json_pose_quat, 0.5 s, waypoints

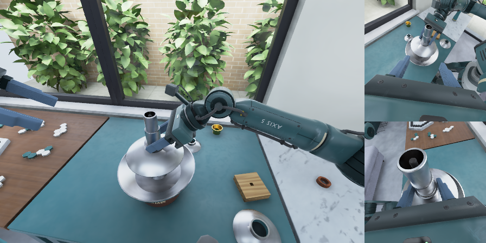R 413 136 234, -4 78 -62, 100 6 0, 56. L 318 312 374, 36 -69 -63, -89 -46 0, 76. Base. Head 8 36. Camera 116 13 525, 80 12 -59, 14 -99 0
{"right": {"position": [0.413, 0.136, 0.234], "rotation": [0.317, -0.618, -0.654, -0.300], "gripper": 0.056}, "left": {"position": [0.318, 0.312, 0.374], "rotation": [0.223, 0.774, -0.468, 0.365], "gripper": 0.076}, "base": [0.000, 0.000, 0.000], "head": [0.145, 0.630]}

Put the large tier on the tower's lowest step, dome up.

{"right": {"position": [0.412, 0.136, 0.202], "rotation": [0.317, -0.618, -0.654, -0.299], "gripper": 0.046}, "head": [0.144, 0.628]}
